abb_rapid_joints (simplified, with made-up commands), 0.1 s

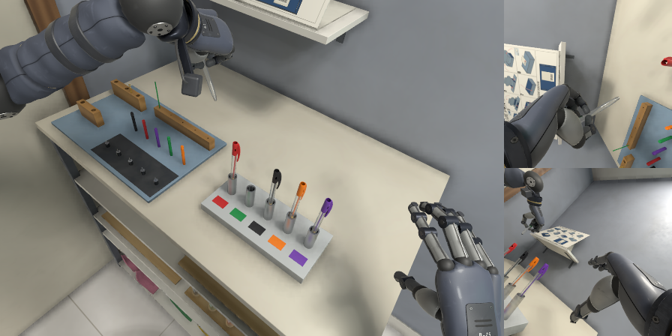R joints 12 61 -40 93 26 38 29, 543 -253 180, 67 61 -42, 31 29 91, 96, tips 15 -12 123, 21 106 124, 4 106 125, -13 107 122, -28 104 102. L joints 48 28 -43 111 8 -98 5, 600 206 260, 26 58 -77, -92 38 -3, 0, tips 18 -36 106, 19 -54 108, 7 -44 64, -10 -42 58, -22 -41 52. Torso joints 816. Base. Camera 214 -182 553, 58 38 -72, 61 -79 8
T_ROB_R: MoveAbsJ [11.8,60.9,-40.1,93.2,26.5,38.5,29.3], v10, fine, tool0;
T_ROB_R: g_MoveTo 96.0;
T_ROB_R: Set_thumb [15.0,-12.1,123.1];
T_ROB_R: Set_index [21.1,105.7,124.2];
T_ROB_R: Set_middle [4.0,106.4,125.3];
T_ROB_R: Set_ring [-12.5,106.7,121.6];
T_ROB_R: Set_little [-28.2,104.4,102.2];
T_ROB_L: MoveAbsJ [47.8,28.1,-43.3,111.0,8.1,-97.8,4.6], v10, fine, tool0;
T_ROB_L: g_MoveTo 0.0;
T_ROB_L: Set_thumb [18.4,-36.2,106.1];
T_ROB_L: Set_index [18.7,-54.0,108.3];
T_ROB_L: Set_middle [6.6,-44.2,64.1];
T_ROB_L: Set_ring [-10.2,-41.9,57.5];
T_ROB_L: Set_little [-21.6,-41.5,52.4];
Set_torso [816.4];
Set_base [0.0,0.0,0.0];

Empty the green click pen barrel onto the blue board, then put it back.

T_ROB_R: Set_thumb [14.9,-12.0,123.1];
T_ROB_R: Set_index [21.1,105.6,124.3];
T_ROB_R: Set_middle [3.9,106.3,125.3];
T_ROB_R: Set_ring [-12.6,106.7,121.6];
T_ROB_R: Set_little [-28.2,104.3,102.2];
T_ROB_L: MoveAbsJ [46.9,28.9,-46.2,114.2,5.7,-94.6,2.8], v150, fine, tool0;
T_ROB_L: g_MoveTo 0.5;
T_ROB_L: Set_thumb [19.1,-40.3,104.2];
T_ROB_L: Set_index [19.5,-50.0,105.9];
T_ROB_L: Set_middle [6.6,-43.7,64.9];
T_ROB_L: Set_ring [-10.6,-41.3,58.1];
T_ROB_L: Set_little [-20.9,-40.6,53.1];
Set_base [0.1,0.0,0.0];
